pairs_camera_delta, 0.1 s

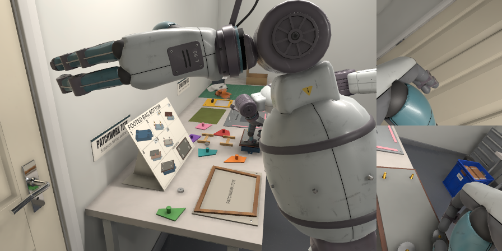R 353 87 1382, 0 93 38, 89 -17 41, 8, tips 24 37 133, 27 75 135, 9 56 79. L -119 -106 408, -73 -16 67, 65 -45 61, 119, tips 21 14 152, 30 -130 154, 6 -130 154. Base. Camera 636, -1 -93 -36

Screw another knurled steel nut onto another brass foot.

R: position x=+0 y=+1 z=+2 rotation rx=-0.3 ry=+0.0 rz=-0.5 grip=-8 thumb thumb_x=+2 thumb_y=+4 thumb_z=-1 index index_x=+0 index_y=-4 index_z=-2 middle middle_x=+0 middle_y=-1 middle_z=+0 | L: position x=-1 y=+0 z=+1 thumb thumb_x=+0 thumb_y=+0 thumb_z=+0 index index_x=+0 index_y=+0 index_z=+0 middle middle_x=+0 middle_y=+0 middle_z=+0 | base forward=+0 left=+0 turn_left=+0.0
